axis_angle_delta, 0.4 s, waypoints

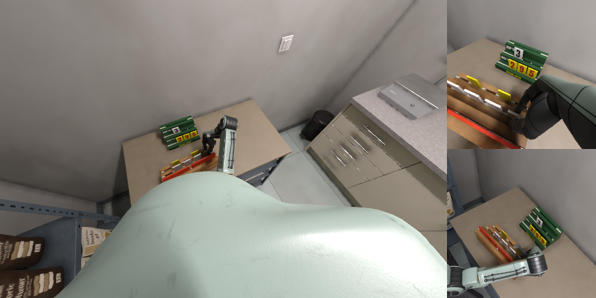R 538 -66 105, -35 30 -89, 93 24 -28, 2, tips 24 30 149, 27 60 147, 7 43 87, -12 40 81. Camera 93 -21 889, 46 -15 -87, -31 -95 0

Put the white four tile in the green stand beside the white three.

position: 0.0 0.0 0.0; gripper: 0.0; thumb: 0.0 0.6 0.0; index: 0.0 -0.3 -0.2; middle: 0.0 0.0 0.0; ring: 0.0 0.0 0.0
